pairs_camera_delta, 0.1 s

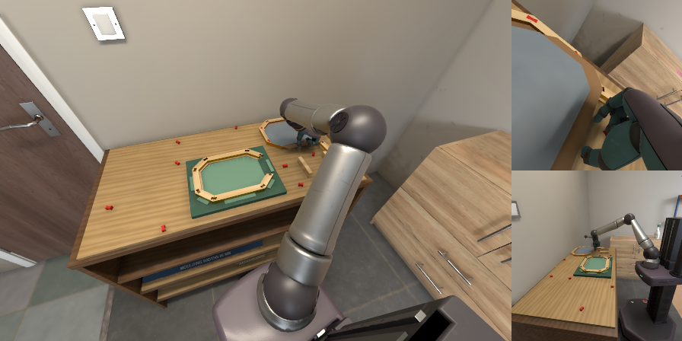R 226 -114 872, -1 68 73, 95 -22 21, 24, tips 15 20 125, 15 74 126, 6 43 74, -10 40 66, -21 39 60. Base. Camera 603, 0 -68 -73

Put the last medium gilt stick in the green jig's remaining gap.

position x=+10 y=-13 z=-21 rotation rx=-0.1 ry=-0.3 rz=-0.3 grip=-13 thumb thumb_x=+1 thumb_y=+12 thumb_z=-2 index index_x=+1 index_y=-12 index_z=-2 middle middle_x=+0 middle_y=+0 middle_z=-2 ring ring_x=+0 ring_y=+0 ring_z=-2 little little_x=+0 little_y=+1 little_z=-2 | base forward=+0 left=+0 turn_left=+0.0
